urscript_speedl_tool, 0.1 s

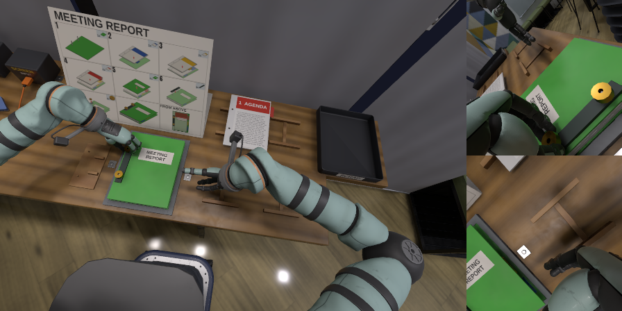R -35 561 190, -93 34 12, 34 94 -4, 81, tips 13 -10 103, 18 89 104, 3 90 105. L -237 633 297, 0 100 -1, -99 0 13, 13, tips 14 -26 104, 19 -51 105, 3 -52 105. Base. Camera 679, 11 90 42, 99 -12 0

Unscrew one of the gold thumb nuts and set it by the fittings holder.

speedl(in_tool([0.000, 0.000, 0.000, 0.00, 0.00, 0.00]), a=5) # right
rq_move(0) # right
set_thumb([0.000, 0.000, 0.000]) # right
set_index([0.000, 0.000, 0.000]) # right
set_middle([0.000, 0.000, 0.000]) # right
speedl(in_tool([0.001, -0.002, -0.005, 0.04, -0.01, -1.83]), a=5) # left
rq_move(254) # left
set_thumb([0.000, 0.000, 0.000]) # left
set_index([0.000, 0.000, 0.000]) # left
set_middle([0.000, 0.000, 0.000]) # left
set_base([0.000, 0.000, 0.00])
